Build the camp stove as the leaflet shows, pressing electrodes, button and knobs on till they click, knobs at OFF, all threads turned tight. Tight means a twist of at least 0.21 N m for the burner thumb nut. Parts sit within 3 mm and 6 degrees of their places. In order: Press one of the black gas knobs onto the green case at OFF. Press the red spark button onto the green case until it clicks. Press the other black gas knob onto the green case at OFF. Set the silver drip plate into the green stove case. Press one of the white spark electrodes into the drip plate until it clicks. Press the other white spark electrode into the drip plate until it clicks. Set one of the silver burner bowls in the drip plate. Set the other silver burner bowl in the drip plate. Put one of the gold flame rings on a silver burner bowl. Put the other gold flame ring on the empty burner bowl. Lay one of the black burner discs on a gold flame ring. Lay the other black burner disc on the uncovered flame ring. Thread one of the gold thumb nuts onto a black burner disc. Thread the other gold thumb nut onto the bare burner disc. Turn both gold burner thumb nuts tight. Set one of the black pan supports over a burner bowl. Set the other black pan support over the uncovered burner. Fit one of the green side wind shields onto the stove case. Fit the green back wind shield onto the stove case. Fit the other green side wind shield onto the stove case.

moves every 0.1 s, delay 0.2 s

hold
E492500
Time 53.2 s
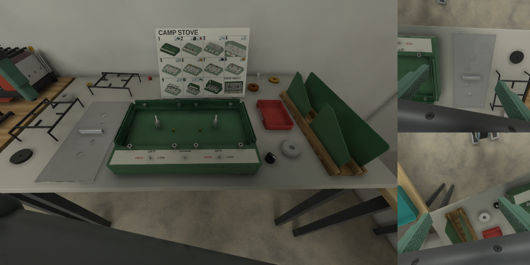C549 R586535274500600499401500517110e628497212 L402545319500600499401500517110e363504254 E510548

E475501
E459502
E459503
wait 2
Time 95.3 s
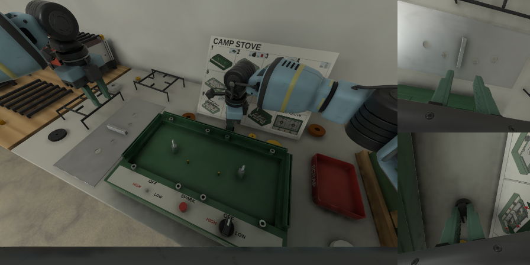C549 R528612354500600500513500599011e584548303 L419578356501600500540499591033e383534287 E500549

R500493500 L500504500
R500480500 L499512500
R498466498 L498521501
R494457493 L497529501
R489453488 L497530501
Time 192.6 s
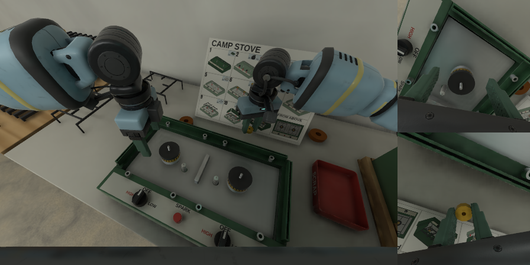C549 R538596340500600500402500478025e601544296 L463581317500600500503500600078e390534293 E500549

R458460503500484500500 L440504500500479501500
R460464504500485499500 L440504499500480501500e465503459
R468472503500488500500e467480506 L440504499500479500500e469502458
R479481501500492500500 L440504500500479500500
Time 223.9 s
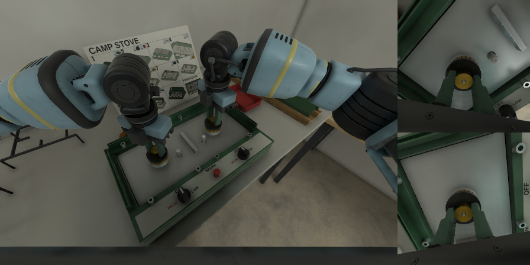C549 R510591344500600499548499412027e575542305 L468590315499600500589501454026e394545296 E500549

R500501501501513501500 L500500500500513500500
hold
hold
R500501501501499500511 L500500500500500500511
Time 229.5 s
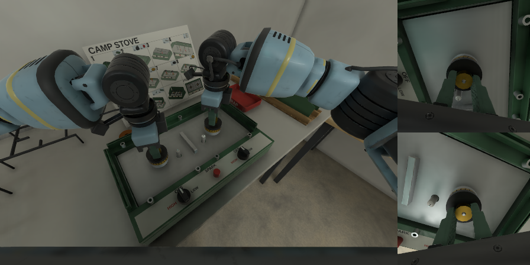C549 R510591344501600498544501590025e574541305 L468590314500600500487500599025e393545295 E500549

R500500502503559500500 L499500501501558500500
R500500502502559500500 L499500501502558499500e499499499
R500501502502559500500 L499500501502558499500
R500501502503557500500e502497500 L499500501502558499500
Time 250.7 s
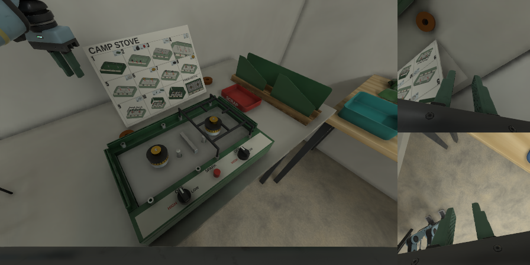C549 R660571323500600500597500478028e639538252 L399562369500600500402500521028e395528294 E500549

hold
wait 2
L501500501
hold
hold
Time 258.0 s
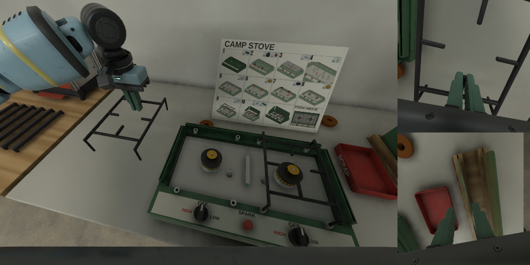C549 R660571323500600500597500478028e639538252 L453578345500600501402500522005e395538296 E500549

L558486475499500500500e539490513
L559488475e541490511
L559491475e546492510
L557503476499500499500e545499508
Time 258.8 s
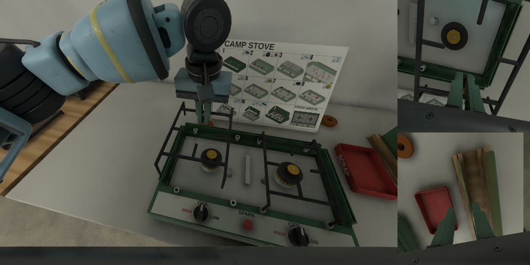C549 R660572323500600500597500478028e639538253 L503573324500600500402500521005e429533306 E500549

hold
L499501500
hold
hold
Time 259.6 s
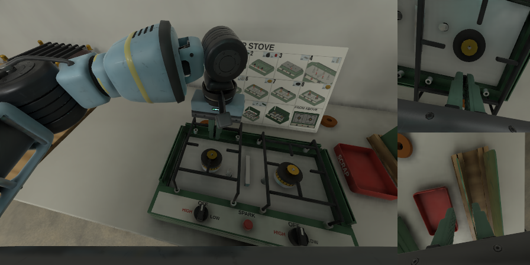C549 R660575323500600500597500478028e640539252 L509583322500600501402500521005e434538306 E500549

R500538500 L499510499
R499534500 L500510500
R500527500
R500518500500500500500 L500501500
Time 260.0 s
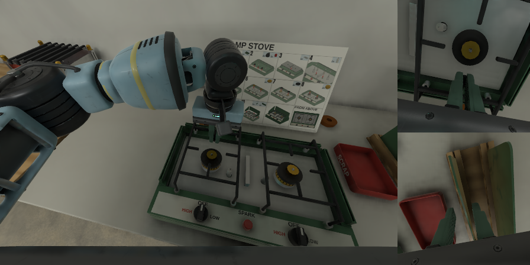C549 R660591322500600500597500477028e641543249 L509588322499600502402499521005e434540306 E500549

R500509501
hold
hold
hold
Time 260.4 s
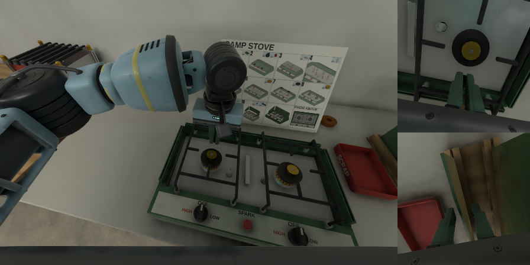C549 R660598323500600500597500477028e641545248 L509588322499600502402499522005e434541306 E500549

R500499500500500500472 L500501500500500500521
hold
hold
R500500500
hold
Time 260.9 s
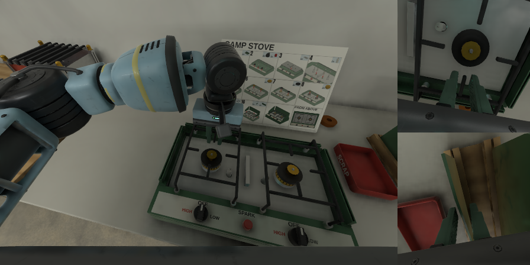C549 R660597323500600500597500477014e641545249 L509589322499600502402499522026e434541306 E500549

hold
R500493500 L500493500
R500481500 L500481500
R497467500 L493471498
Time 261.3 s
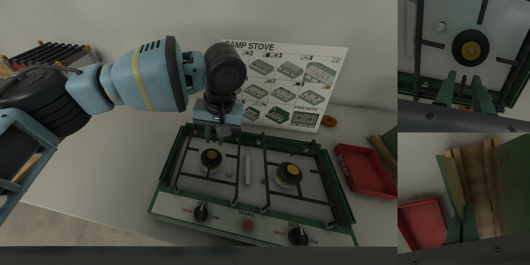C549 R660597323500600500597500477002e641545248 L509588322499600501402499522026e434541306 E500549

R492458499 L481467496
R483456499 L467470494e471484497
R472460500 L454478492e457487494
R461468500 L445487490e446484488
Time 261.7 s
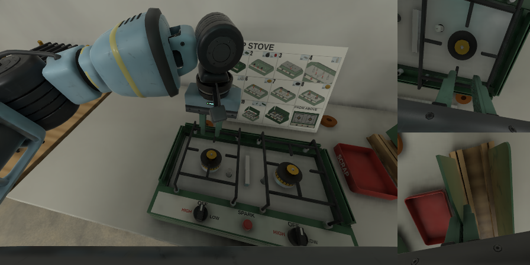C549 R658583322500600500597500477002e640542249 L504576321499600502402499521026e431536306 E500549

R450473500 L441493489e442487483
R443479499500500500500 L441497488e444497480
R440486499 L441500488e445506477
R439490501e496495511 L441499489e448506473
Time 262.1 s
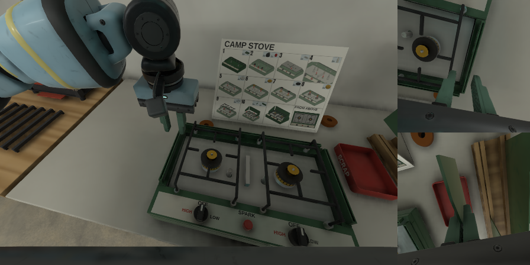C549 R640569322500600500597500477002e640539250 L480570317499600502402499521026e409529301 E500549

R437493501 L440500489e449506468
R436493500500500500500 L440499489e452506464
R437493500 L441499488e455506460
R437493500e486491526 L441499488e458505456
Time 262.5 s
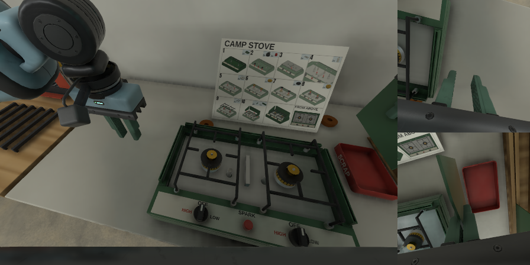C549 R613564322500600500597500478002e638537254 L454570311500600501402499521026e385532289 E500549

R438494500e484486527 L441499489
R437494500500499500500e481481528 L440499489
R438493500 L441499489
R437493500 L441499489
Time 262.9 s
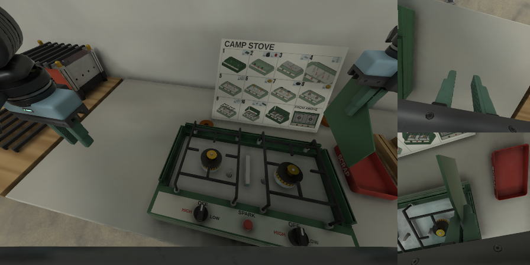C549 R586562322501600500597499478002e633534265 L428570306500600501402500521026e366535269 E500549

R438495500e470477529 L443499489e488504473
R438493500e467474527 L451498491e487505462
R439492500e462481529 L464499492e492504470
R438491501e458485529 L478499496
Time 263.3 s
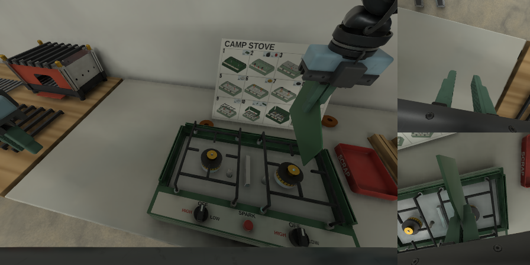C549 R558559322501600499598499478002e621525278 L404568301500600499402500522026e356537248 E500549

R439495501500500500500e455488527 L491502499
R437493501e452488524
R437493500501500500500e448488521
R438494500e447490517
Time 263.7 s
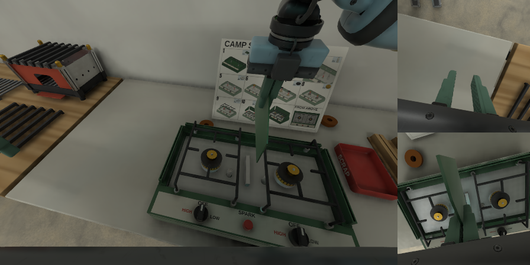C549 R531556322500600499598499478002e602518291 L395569300500600500402500522026e353539239 E500549

R438495500e445490513
R439499500
R440503500
R446512500
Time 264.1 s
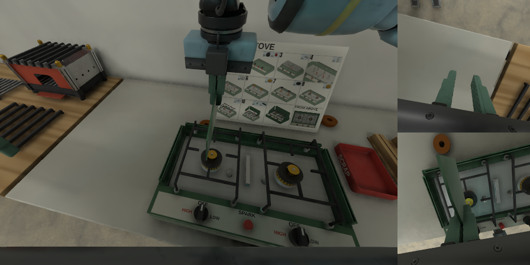C549 R504554322501600499598499478002e578514299 L395569300500600500402500521026e354539240 E500549

R456520500501499501500
R471528500
R484535501
R493533501
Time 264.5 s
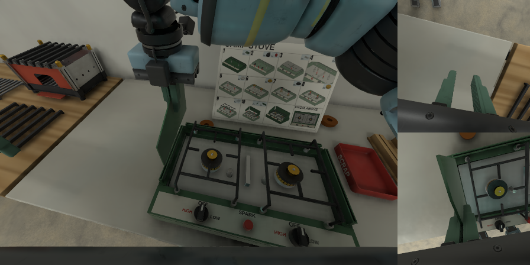C549 R482560322500600500598500479002e557515301 L396569300500600500402500521026e354539240 E500549

R498525501
R500515500
hold
hold
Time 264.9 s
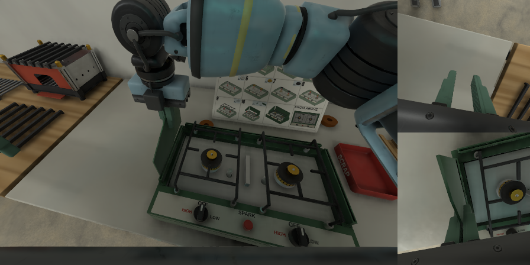C549 R479573322500600500598500479002e553521303 L395569300500600500402500521026e354539240 E500549

hold
R501501500498501500500
R502502499495501501500
R502502499495501502500
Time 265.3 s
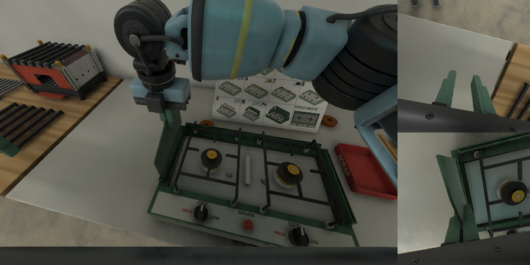C549 R479574322500600500598500479002e553522303 L395569300500600500402500521026e353539240 E500549

R501502499496501502500
R500503499
R500504500
R499503501
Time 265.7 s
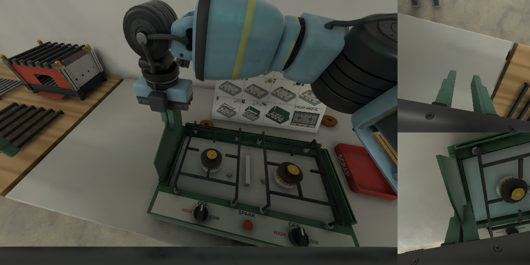C549 R480575321498600493597501477002e554524304 L395569300500600500402500521026e353539240 E500549

R498502502
R498502502
R498503503 L500500500
R500504503
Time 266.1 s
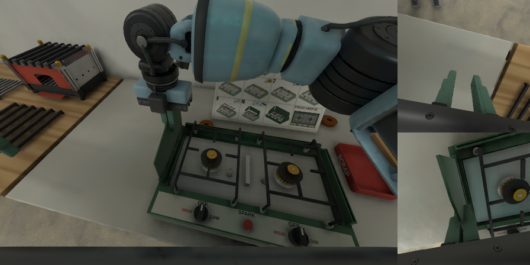C549 R479576322498600494597501477002e554525304 L395569300500600500402500521026e353539240 E500549

R502503502
R502501501
hold
hold
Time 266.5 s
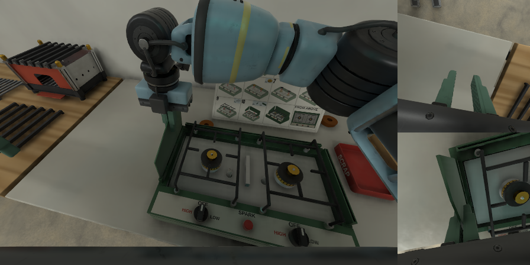C549 R479577323497600493597501477002e554526304 L395569300500600500402500521026e353539240 E500549

hold
R499505501500500499500
R498510501500500498500
R497512499503500498500
R498509497505500498500
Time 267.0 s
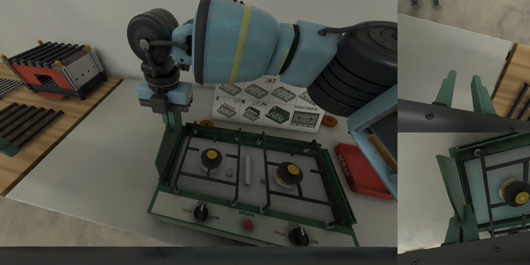C549 R479578323498600493597501478002e554526304 L395569300500600500402500521026e353539240 E500549

R499505498
hold
hold
R499502500500500501526
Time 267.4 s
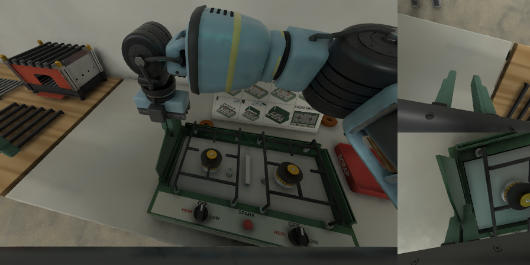C549 R478582322501600497597499478002e552527304 L395569300500600500402500521026e353539240 E500549

hold
hold
hold
hold
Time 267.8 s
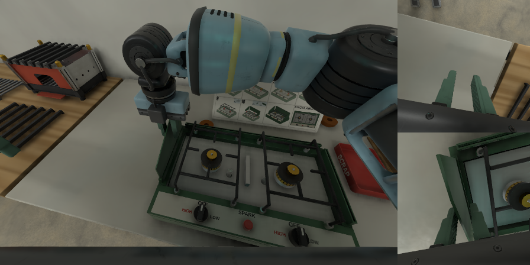C549 R478582322500600497597499478028e553527304 L395569300500600500402500521026e354539240 E500549

hold
R500493500
R500481500
R500468500
R500457499
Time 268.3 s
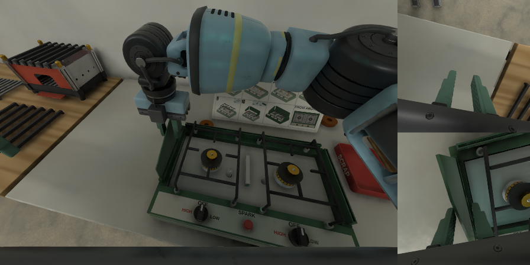C549 R478581322500600497597499478028e553527304 L395569300500600500402500521026e353539240 E500549

R507455501
R518460503
R533471506499499500500
R548483509500496500500
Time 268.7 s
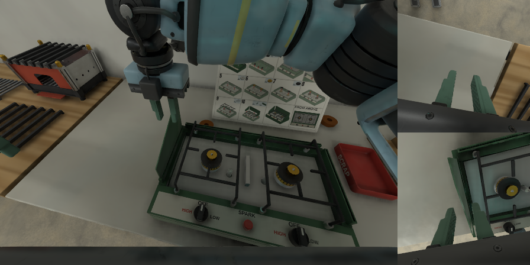C549 R480564322500600497598500478028e553518302 L396569300500600500402500521026e354539240 E500549

R557493512500494500500
R560500512500494500500
R560504512500494499500
R560506512500495499500e549506489
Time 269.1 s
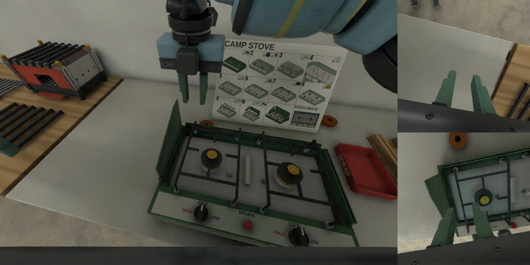C549 R498556326500600498599500483028e569515301 L395569300500600500402500521026e353539240 E500549

R561506512499495500500
R561506512499495500500
R560506512500495500500
R560506512500495500500
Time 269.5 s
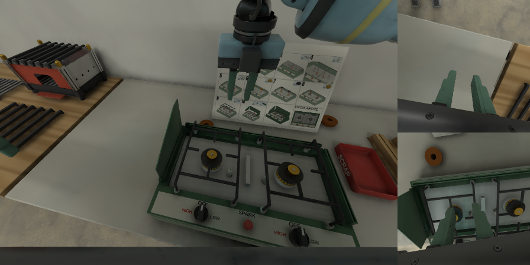C549 R525558331500600498600500491028e591519297 L395569300500600500402500521026e354539240 E500549

R560505512500495500500
R560505512500495499500
R561506513500494499500
R560506513500494500500e525505479
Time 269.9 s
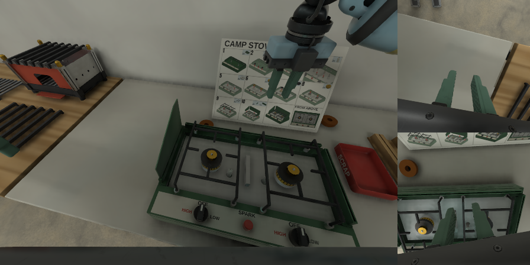C549 R551560337499600498600501499028e608524289 L395569300500600500402500521026e353539240 E500549

R559506512500495500500
R560505512501495500500
R561506512500495500500
R560505512500495500500
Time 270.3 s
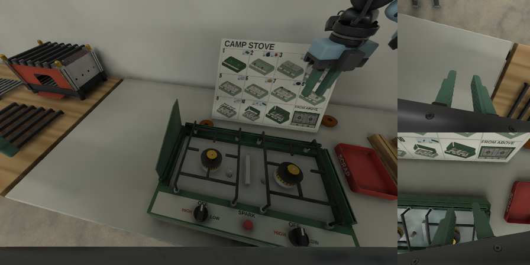C549 R578563342500600499600501507028e619527281 L395569300500600500402500521026e353539240 E500549

R559506512500495500500
R558505512501495499500
R551504510501495499500
R537503507500496500500
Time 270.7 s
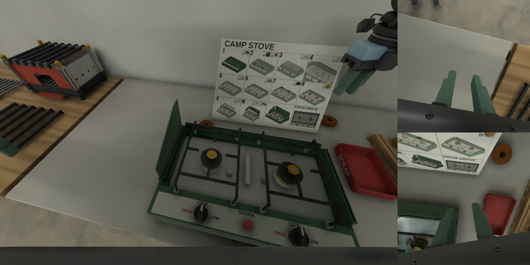C549 R604566347499600499599501514028e624530276 L395569300500600500402500521026e353539240 E500549

R521502505
R508501503
hold
hold
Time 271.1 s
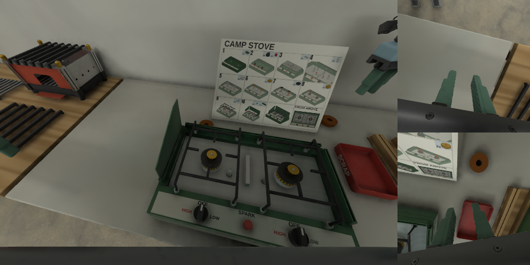C549 R621567351499600499598501520028e624530277 L395569300500600500402500521026e353539240 E500549

hold
hold
B500500499
B500500491
B499501477
